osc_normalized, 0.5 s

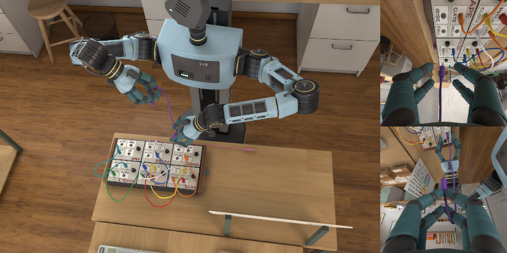R 417 -48 474, 1 67 -74, -100 5 3, 1, tips 19 -7 131, 19 10 132, -19 7 131, -19 -5 131. L 394 -6 188, 8 -66 -74, 99 12 0, 36, tips 19 26 131, 19 -26 131, -19 -26 131, -19 26 131. Base. Camera 962 290 1383, -45 -19 -87, -26 96 -8

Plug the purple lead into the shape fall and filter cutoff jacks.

[0.000, 0.000, 0.000, 0.000, 0.000, 0.000, 1.00, 0.000, 0.000, 0.000, 0.000, 0.000, 0.000, 0.000, 0.000, 0.000, 0.000, 0.000, 0.000, -0.003, 0.007, -0.002, 0.000, 0.000, 0.000, 0.36, 0.000, 0.000, 0.000, 0.000, 0.000, 0.000, 0.000, 0.000, 0.000, 0.000, 0.000, 0.000, 0.000, 0.000, 0.000]
